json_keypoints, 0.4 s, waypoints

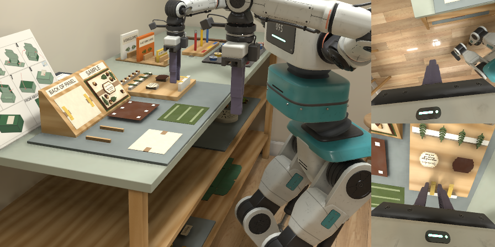R 372 -398 67, 0 -1 -100, -52 -85 1, 29. L 400 345 206, -1 0 -100, -57 -82 0, 0. Base. Camera 824 1472 626, -24 -90 -36, -97 25 2
{"right": {"points": [372.3, -397.7, 186.6, 384.9, -377.5, 66.5, 359.3, -419.3, 66.8]}, "left": {"points": [400.9, 344.9, 325.9, 394.5, 336.6, 206.0, 405.9, 353.0, 205.9]}, "base": [0.0, 0.0, 0.000]}

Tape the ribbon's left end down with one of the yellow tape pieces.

{"right": {"points": [372.2, -397.8, 187.0, 380.2, -385.2, 66.9, 364.0, -411.7, 67.1]}, "left": {"points": [400.9, 344.8, 326.0, 394.5, 336.5, 206.0, 405.9, 352.9, 205.9]}, "base": [0.0, 0.1, 0.000]}
